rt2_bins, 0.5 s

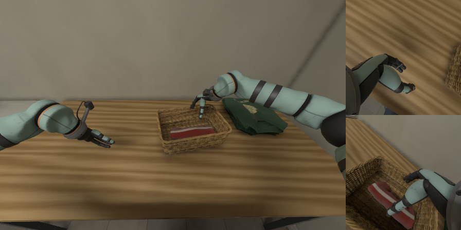R 619 -112 195, -19 30 -93, 96 26 -11, 81, tips 13 -10 103, 17 87 105, 3 89 105. L 462 252 157, 0 -77 -64, -34 -60 72, 46, tips 13 -11 104, 17 -68 106, 3 -69 106. Base. Head 0 30. Camera 172 1 542, 77 0 -64, 0 -100 0

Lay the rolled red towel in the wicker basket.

0 93 114 150 132 129 128 0 128 128 128 128 128 128 128 128 128 128 128 128 128 128 128 0 128 140 127 128 117 127 128 117 128 128 128 128 128 128
